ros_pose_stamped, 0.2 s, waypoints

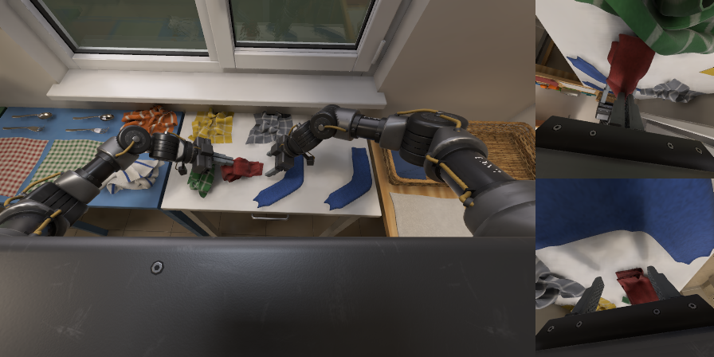R 512 -6 836, 4 53 -85, -100 6 0, 76. L 492 134 889, 12 -81 -58, 99 15 0, 3. Base. Head 0 64. Camera 112 0 1538, 43 0 -90, 0 -100 0
right_pose: {position: {x: 0.5120, y: -0.0062, z: 0.8358}, orientation: {x: -0.658, y: 0.700, z: 0.188, w: 0.203}}
right_gripper: {position: 0.0763}
left_pose: {position: {x: 0.4919, y: 0.1335, z: 0.8888}, orientation: {x: 0.579, y: 0.673, z: -0.300, w: 0.348}}
left_gripper: {position: 0.0034}
base: {forward: 0.0000, left: 0.0000, turn_left: 0.000}
head: {pan: 0.001, tilt: 1.121}

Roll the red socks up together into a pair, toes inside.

right_pose: {position: {x: 0.5121, y: 0.0048, z: 0.8327}, orientation: {x: -0.658, y: 0.700, z: 0.189, w: 0.203}}
left_pose: {position: {x: 0.4919, y: 0.1333, z: 0.8889}, orientation: {x: 0.581, y: 0.669, z: -0.302, w: 0.353}}
left_gripper: {position: 0.0041}
base: {forward: 0.0000, left: 0.0000, turn_left: 0.001}
head: {pan: -0.005, tilt: 1.119}
